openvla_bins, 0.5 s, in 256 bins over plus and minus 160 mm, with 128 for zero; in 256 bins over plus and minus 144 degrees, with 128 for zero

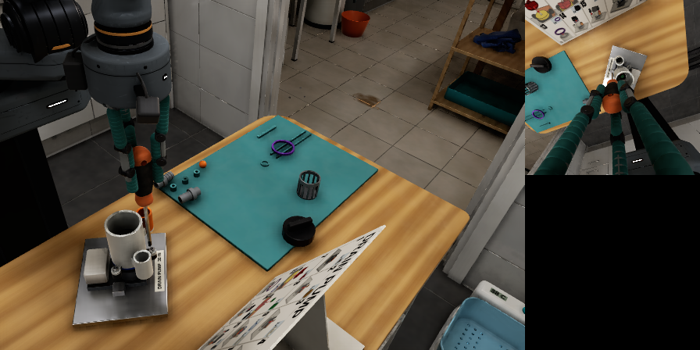R -176 -2 636, -8 77 64, -37 57 -73, 31. Base. Camera 672, 8 -75 -65

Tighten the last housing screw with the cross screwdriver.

126 129 128 132 90 95 37 128 128 128
